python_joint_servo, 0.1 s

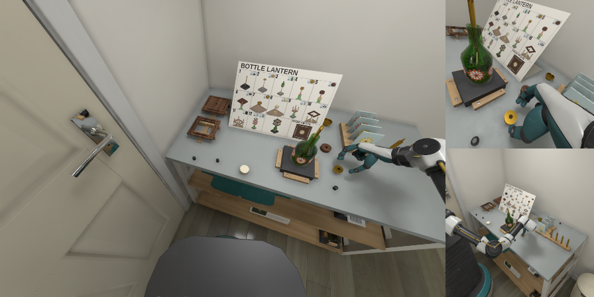R joints 17 60 88 89 -67 -15, 485 -459 779, -9 33 -94, 96 26 0, 46, tips 15 16 125, 23 77 125, 7 78 125, -10 40 66, -22 39 60. Torso joints 234. Base. Head 4 46. Camera 137 0 1320, 59 5 -81, 7 -100 -1
arm.servo_j([0.295, 1.055, 1.529, 1.547, -1.174, -0.254])
arm.gripper.move(0.046)
arm.move_thumb(0.015, 0.016, 0.125)
arm.move_index(0.023, 0.077, 0.125)
arm.move_middle(0.007, 0.078, 0.125)
arm.move_ring(-0.010, 0.040, 0.066)
arm.move_little(-0.022, 0.039, 0.060)
torso.move(0.234)
base.move(0.000, 0.000, 0.000)
head.move(0.067, 0.802)

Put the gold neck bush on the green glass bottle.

arm.servo_j([0.279, 1.020, 1.526, 1.509, -1.159, -0.265])
arm.move_index(0.023, 0.076, 0.126)
arm.move_middle(0.007, 0.077, 0.125)
arm.move_ring(-0.010, 0.040, 0.065)
arm.move_little(-0.021, 0.039, 0.059)
